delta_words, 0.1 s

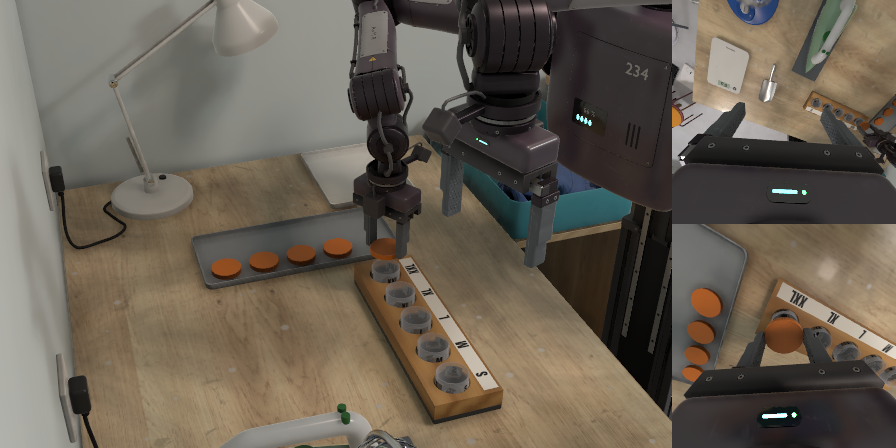R 76 872 1310, 1 100 0, 76 0 -65, 54. L 154 505 788, 0 100 0, -59 0 81, 110. Base. Camera 1774, -1 53 84, 100 1 0

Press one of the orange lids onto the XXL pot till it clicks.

R up 1 tipaway 0 close 10 L right 0
